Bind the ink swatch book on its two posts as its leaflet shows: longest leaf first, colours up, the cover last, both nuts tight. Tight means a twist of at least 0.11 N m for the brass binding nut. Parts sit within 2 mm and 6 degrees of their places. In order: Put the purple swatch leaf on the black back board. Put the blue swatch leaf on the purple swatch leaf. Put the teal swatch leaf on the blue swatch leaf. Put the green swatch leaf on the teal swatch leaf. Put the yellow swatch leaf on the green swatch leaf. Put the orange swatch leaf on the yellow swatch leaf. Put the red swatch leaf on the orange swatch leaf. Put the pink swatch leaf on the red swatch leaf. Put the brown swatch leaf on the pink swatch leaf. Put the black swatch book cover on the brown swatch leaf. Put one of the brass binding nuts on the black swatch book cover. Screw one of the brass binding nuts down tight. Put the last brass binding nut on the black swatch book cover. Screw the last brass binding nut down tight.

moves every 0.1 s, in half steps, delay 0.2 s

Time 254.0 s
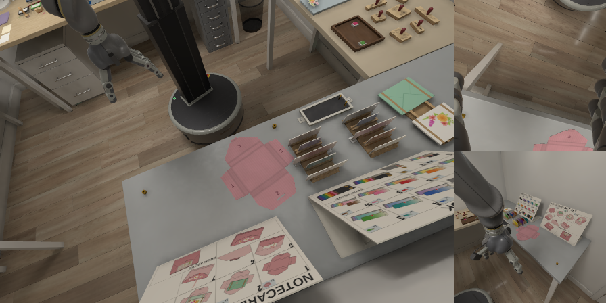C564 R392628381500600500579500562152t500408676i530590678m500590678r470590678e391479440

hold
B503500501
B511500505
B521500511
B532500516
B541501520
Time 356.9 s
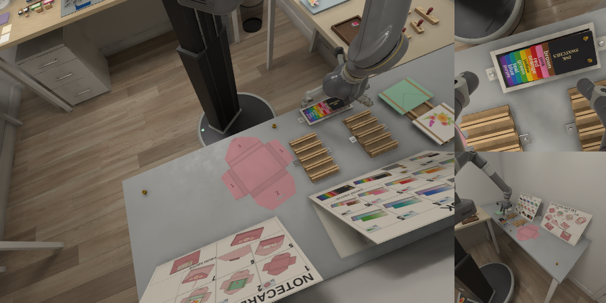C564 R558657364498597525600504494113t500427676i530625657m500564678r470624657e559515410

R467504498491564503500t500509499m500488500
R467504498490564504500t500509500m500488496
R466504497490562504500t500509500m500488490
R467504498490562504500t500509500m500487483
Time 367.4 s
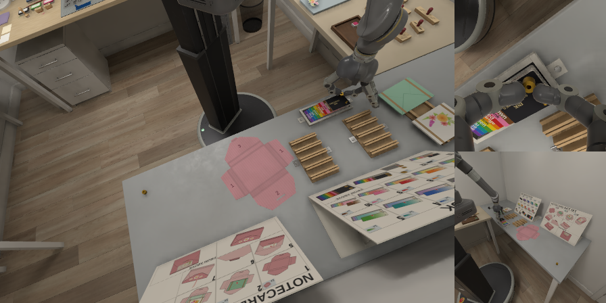C564 R580672381500600501592501460007t500482658i530608670m500513660r470613667e568524439

R497500500501600501500
R497500500499602501500e505528531
R497500500499602501500
R499500501500602500500e504530530
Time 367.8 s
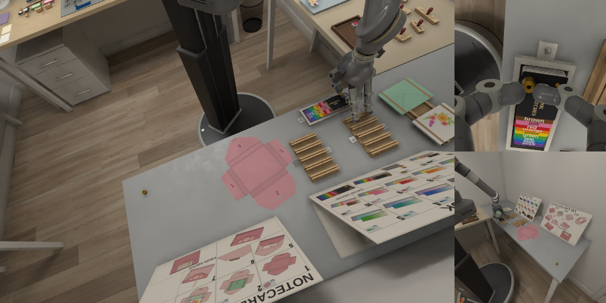C564 R579672381500600502526502403007t500482658i530608670m500513660r470613667e570531448

R497500500500602500500
R499500501501600501500
R499500501501598501500e501526524
R499500501499598501500
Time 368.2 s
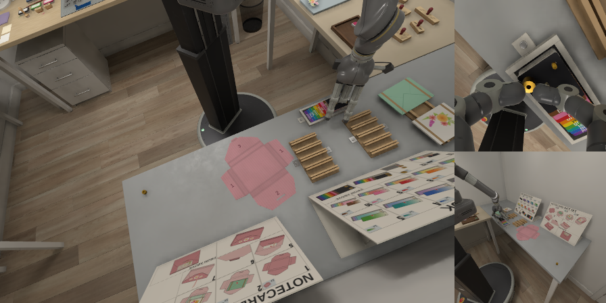C564 R579671381501600502459502409007t500482658i530608670m500513660r470613667e570536453

R499500501499598501500
R499500501500598500500e500526520
R500500503501598501500
R500500503500598503500
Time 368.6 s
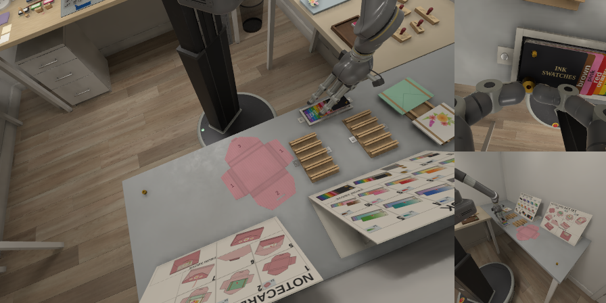C564 R579672382501600501407501462007t500482658i530608670m500513660r470613667e570541458

R501500501499596501500e497526523
R501500501500594500500
R500500500500594500500e497524517
R501500499501594501500
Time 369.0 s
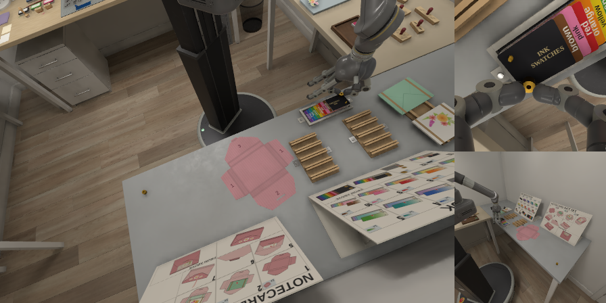C564 R579672382500600501406500535007t500482658i530608670m500513660r470613667e570547463

R501500499501594501500
R501500499501594501500
R500500500499582501500
R500500500499546501500
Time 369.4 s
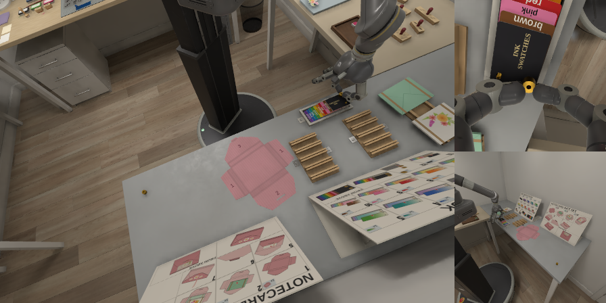C564 R579672382500600501453499588007t500482658i530608670m500513660r470613667e570551465

hold
hold
R500500500500494500500i500505496
R500500500500488500500t500501499i500503498m500498499
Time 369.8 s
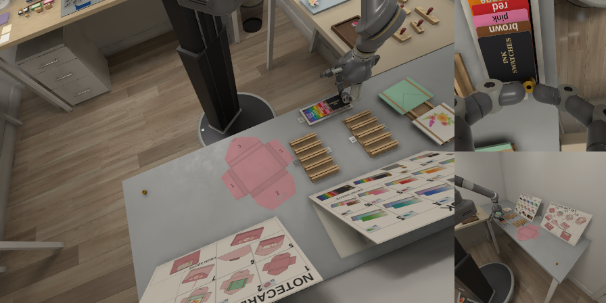C564 R580672382500600500481500598007t500482658i530608670m500513660r470613667e569554467

R500500500501456499500t500499500i500501500m500501500
R499500499501420499500t500498500m500502500e500508503
R499500499499406499500t500497500m500504500
R499500501499404499500i500499500
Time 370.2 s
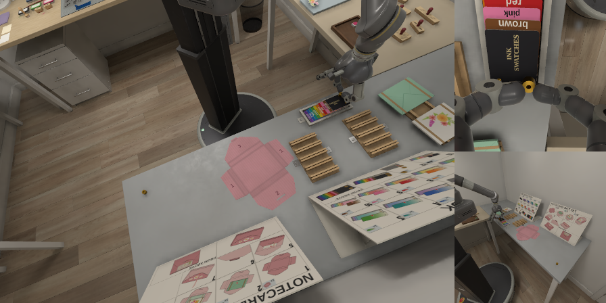C564 R579672382500600501450499587009t500482658i530608670m500514660r470613667e569553466

R499500499501404499500t500499500i500508495m500503500r500505496e503478489
R499500496501404499500i500512491r500507495
R499500499501406499500i500514490r500509492
R500498500499404499500i500510492r500506495e502474487
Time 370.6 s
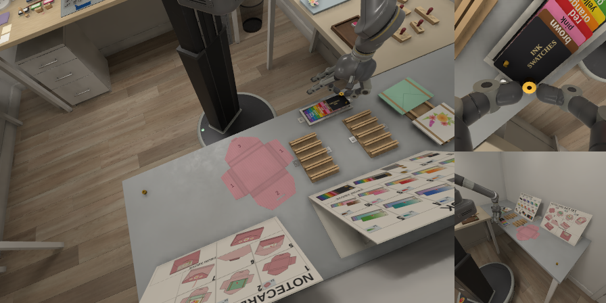C564 R579672382500600501405500530014t500480658i530613666m500517660r470616664e570550464

R499498499499404499500i500506495r500506495
R500500497501404499500i500503497e503482480
R500500497501402499500i500502498
R501500499499402499500
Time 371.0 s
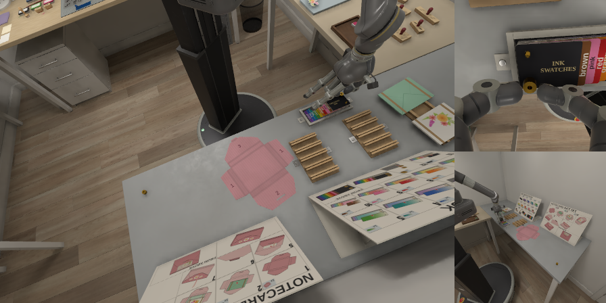C564 R579672381500600501406501467015t500480658i530623659m500518660r470624658e570545461

R501498499499402499500
R500500500501400499500e500478477
R501500499501400499500e499470467
R500500500500400500500e492430432
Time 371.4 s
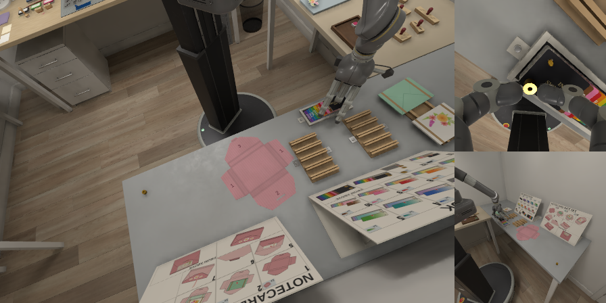C564 R579672381500600501455501411015t500480658i530624657m500518660r470624657e571540456

R500498500499398499500e484410404
R503498497500396497500
R503498500500392500500
R501498504500392500500
